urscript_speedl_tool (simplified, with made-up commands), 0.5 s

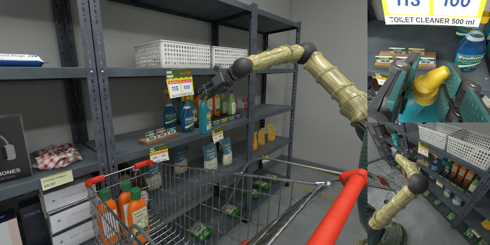R 102 79 1060, -68 51 54, 71 23 67, 33. Base. Camera 709, -1 21 98, 100 4 0

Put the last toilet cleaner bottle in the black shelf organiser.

speedl(in_tool([0.001, 0.001, 0.001, 0.00, 0.00, 0.00]), a=5)
rq_move(255)
set_base([0.000, 0.000, -0.522])
